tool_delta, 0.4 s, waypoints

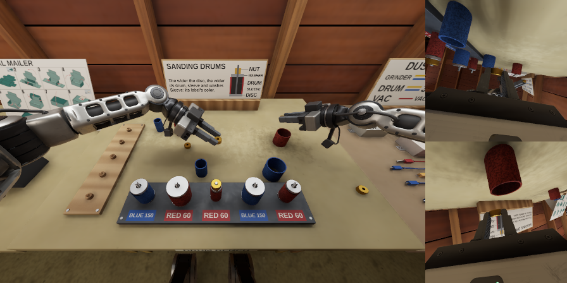R 270 325 425, -54 53 65, -77 0 -64, 25. L 8 326 320, 81 53 -23, 27 0 96, 24. Base. Head 0 47. Camera 1259, 0 73 68, 100 0 0

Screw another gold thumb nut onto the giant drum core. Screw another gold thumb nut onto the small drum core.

R523601423463500476497 L492375450550500531497
